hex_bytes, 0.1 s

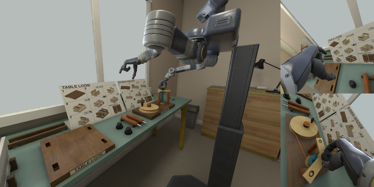R 275 212 1241, 1 100 0, -99 1 -11, 32, tips 14 21 124, 24 69 126, 6 69 125, -10 40 63, -21 39 57. L -93 25 720, -38 91 16, 91 40 -13, 57, tips 15 2 124, 15 -96 125, 6 -44 74, -10 -40 66, -22 -39 60. Base. Camera 438, 0 21 98, 100 0 0

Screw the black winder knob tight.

8048008078087FA982D258008008008008008008008008008017FF7EE80080080080080080080080080067F800800800800800800800800800800800800800800800800800800
